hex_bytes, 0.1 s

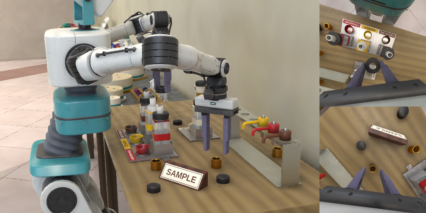R 166 480 1289, 0 100 0, -85 0 53, 56. L 0 350 1618, 1 100 1, -60 0 80, 54. Base. Camera 1364, -1 25 97, 100 3 0

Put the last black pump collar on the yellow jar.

80080080080080080090C90A7A87C88048016C4A8E800800800
